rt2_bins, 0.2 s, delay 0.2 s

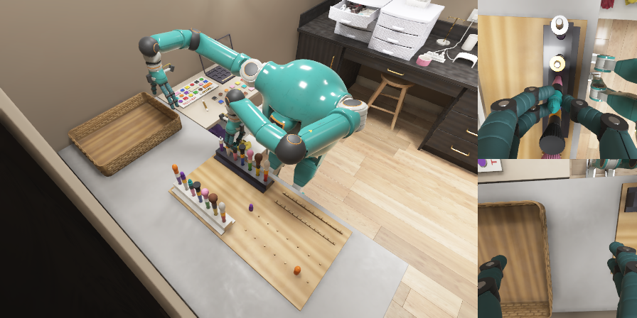R 415 -460 265, 0 0 -100, 0 100 0, 126, tips 0 -75 146, 12 74 147, -12 74 147. L 336 -108 145, 5 1 -100, -100 0 -5, 6, tips 0 12 144, 12 -12 146, -12 -10 145. Base. Camera 881 430 955, -47 -45 -76, -67 74 -2

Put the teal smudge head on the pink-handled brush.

0 128 128 128 128 128 128 0 128 128 128 128 128 128 128 128 128 128 128 128 128 128 128 190 128 138 130 128 119 130 128 119 129 128 128 128
